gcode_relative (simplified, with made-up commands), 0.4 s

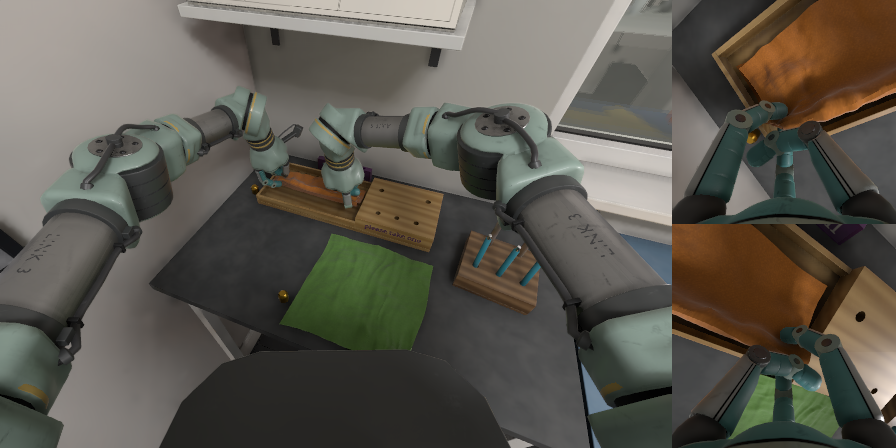R 662 -34 57, 28 -12 -95, -39 -92 0, 14, tips 0 29 101, 6 0 145, -10 5 147. L 736 137 56, 29 -12 -95, -38 -92 0, 14, tips 0 -28 101, 6 -1 145, -10 -4 147. Base. Head -1 47. Camera 107 -1 566, 67 -1 -74, -1 -100 0

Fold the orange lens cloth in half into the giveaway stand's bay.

T1 G91 G1 X-0.3 Y-0.1 Z-0.9 A0.2 B0.4 C0.1 S0.0
T1 M100 (thumb) 0.0 0.1 1.2
T2 G91 G1 X-0.6 Y0.3 Z-1.1 A-0.1 B0.4 C0.0 S0.0
T2 M100 (thumb) 0.0 0.0 1.0
